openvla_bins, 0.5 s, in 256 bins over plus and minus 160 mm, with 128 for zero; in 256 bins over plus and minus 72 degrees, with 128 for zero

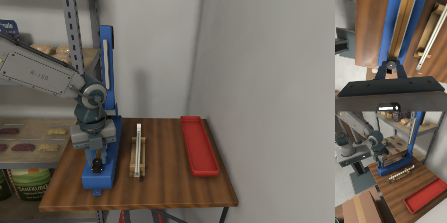R -206 142 670, -7 85 52, 92 -15 37, 26. Base. Camera 575, 7 -85 -53

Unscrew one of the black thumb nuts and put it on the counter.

127 128 127 131 91 105 37 128 128 128
